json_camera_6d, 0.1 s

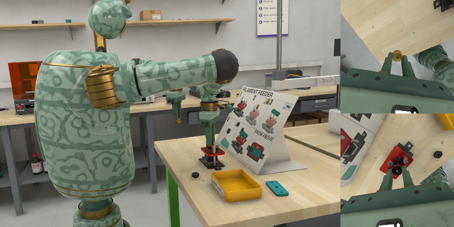R 156 105 1107, 6 98 19, -45 20 -87, 25. L 32 13 1328, 6 98 19, -44 19 -88, 25. Base. Camera 1262, -6 -98 -19
{"right": {"position": [0.156, 0.105, 1.107], "rotation": [0.892, 0.034, -0.451, -0.448, 0.199, -0.871], "gripper": 0.025}, "left": {"position": [0.032, 0.013, 1.328], "rotation": [0.895, 0.033, -0.444, -0.442, 0.195, -0.876], "gripper": 0.025}, "base": [0.000, 0.000, 0.000]}

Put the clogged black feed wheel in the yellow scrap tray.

{"right": {"position": [0.155, 0.085, 1.103], "rotation": [0.892, 0.033, -0.451, -0.448, 0.200, -0.871], "gripper": 0.000}, "left": {"position": [0.032, 0.013, 1.328], "rotation": [0.895, 0.033, -0.444, -0.442, 0.195, -0.876], "gripper": 0.001}, "base": [0.000, 0.000, 0.000]}
